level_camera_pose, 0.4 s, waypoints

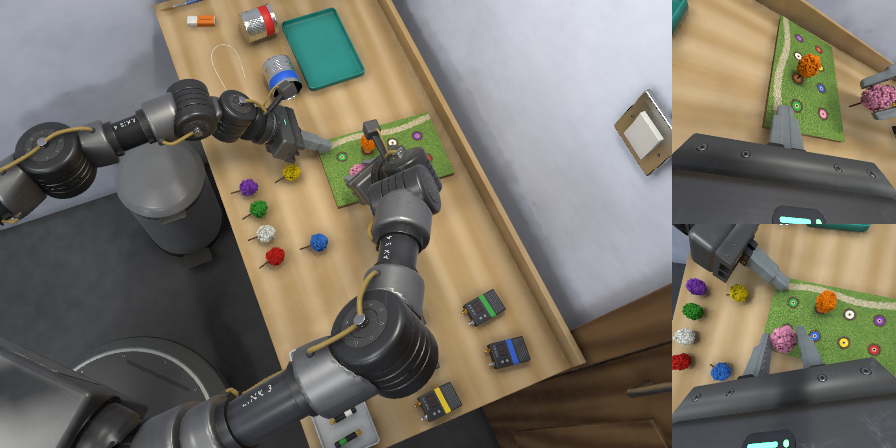R 72 971 482, -33 83 44, 73 -7 68, 34. L 6 1030 573, 82 57 5, 24 -27 -93, 0. Camera 1838, 3 93 36, 100 -3 0
R518743371467583544573493568034 L501757393582557505524473407000

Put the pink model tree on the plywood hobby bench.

R525745359490597523545484588029 L501759393581558504524472407000
